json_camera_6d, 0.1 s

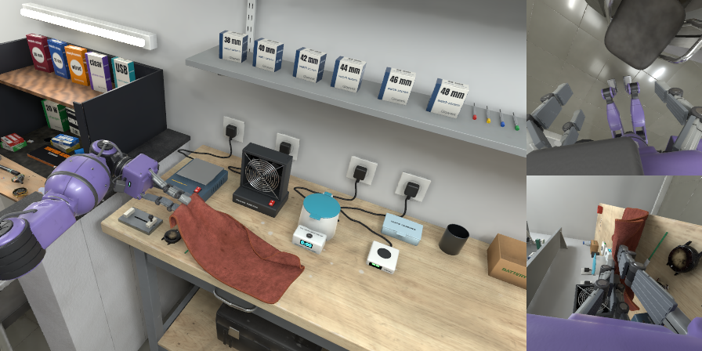R -212 67 959, 88 48 -6, -35 71 61, 2. L -1128 67 845, -9 81 58, 94 -12 32, 128. Camera 1621, 9 -81 -58
{"right": {"position": [-0.212, 0.067, 0.959], "rotation": [-0.335, 0.518, -0.787, -0.349, 0.707, 0.615], "gripper": 0.002}, "left": {"position": [-1.128, 0.067, 0.845], "rotation": [-0.330, -0.575, 0.749, 0.940, -0.124, 0.319], "gripper": 0.128}}

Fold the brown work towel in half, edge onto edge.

{"right": {"position": [-0.213, 0.067, 0.958], "rotation": [-0.335, 0.518, -0.787, -0.352, 0.706, 0.614], "gripper": 0.006}, "left": {"position": [-1.128, 0.067, 0.845], "rotation": [-0.330, -0.575, 0.749, 0.940, -0.124, 0.319], "gripper": 0.128}}
